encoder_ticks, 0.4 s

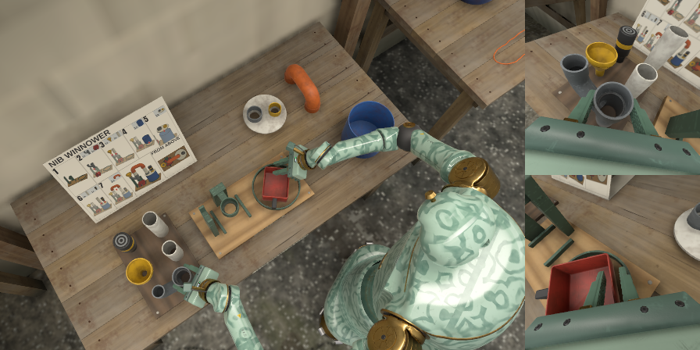R joints 51 32 -56 97 47 -63 -133, 612 -111 57, 63 33 -71, 44 -90 -2, 25. L joints 55 54 -55 93 40 -56 -110, 666 374 113, 79 8 -61, 11 -99 2, 59. Torso joints 254. Base. Camera 376 373 1495, 17 -29 -94, -85 -53 0
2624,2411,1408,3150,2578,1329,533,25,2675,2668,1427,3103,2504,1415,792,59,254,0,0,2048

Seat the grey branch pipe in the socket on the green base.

2615,2446,1416,3216,2591,1295,564,24,2697,2682,1431,3129,2543,1379,791,44,254,0,0,2048
